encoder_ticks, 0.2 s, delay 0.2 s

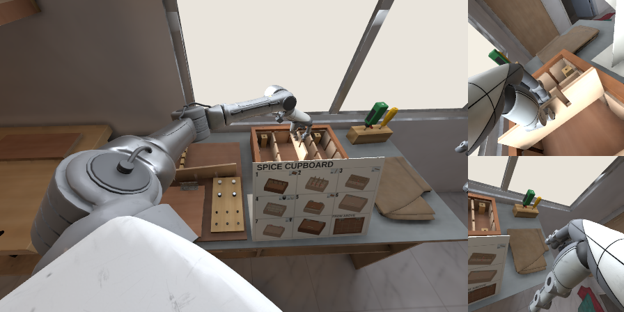R joints 67 53 -44 129 58 -104 77, 604 -153 407, 0 0 -100, 100 0 0, 104, tips 9 -10 133, 25 112 135, 7 113 135, -11 113 131. L joints 49 44 -42 78 80 -53 -25, 765 232 140, 6 -10 -99, -61 79 -12, 2, tips 17 -42 133, 25 -61 135, 7 -59 135, -11 -46 60. Torso joints 805. Base. Head 41 48. Camera 116 52 701, 50 44 -75, 65 -76 0
2811,2654,1544,3519,2704,870,2920,104,9,-10,133,25,112,135,7,113,135,-11,113,131,2604,2553,1565,2938,2963,1443,1768,2,17,-42,133,25,-61,135,7,-59,135,-11,-46,60,805,0,0,2048,2514,2595

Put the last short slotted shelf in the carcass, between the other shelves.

2811,2654,1544,3518,2704,871,2920,104,9,-10,133,25,112,135,7,113,135,-11,113,131,2584,2527,1561,2900,2958,1474,1726,0,21,-90,102,20,-34,121,4,-34,118,-11,-45,61,805,0,0,2048,2513,2595
